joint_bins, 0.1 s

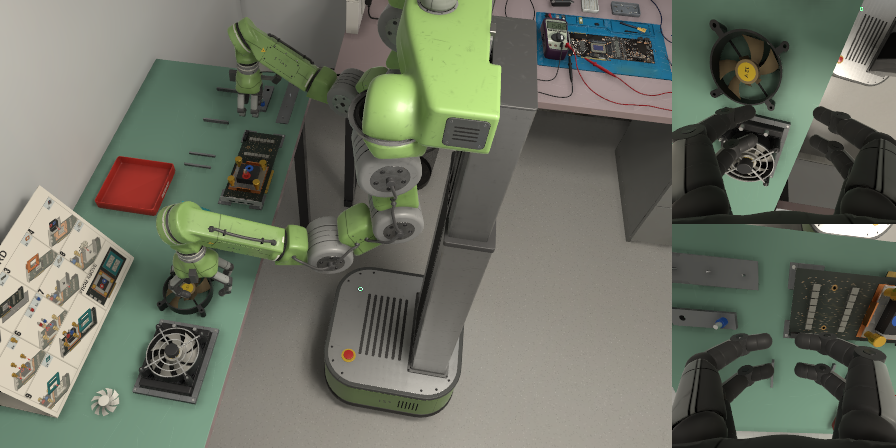R joints 15 -3 47 67 128 139 16, 514 -305 93, 5 1 -100, -11 99 1, 22, tips 19 -19 131, 18 19 130, -18 19 130, -18 -19 130. L joints 15 -10 49 80 105 165 104, 458 298 115, 0 0 -100, -97 -24 0, 61, tips 18 38 141, 18 -38 140, -18 -39 140, -18 39 140. Torso joints 743. Base. Camera 43 892 1295, 11 -57 -82, -98 -18 0

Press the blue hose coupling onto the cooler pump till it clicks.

135 136 120 127 129 125 149 44 128 128 128 128 128 128 128 128 128 128 128 128 128 128 128 128 128 128 128 124 128 128 128 128 128 128 128 128 128 128 128 128 128 128 128 128
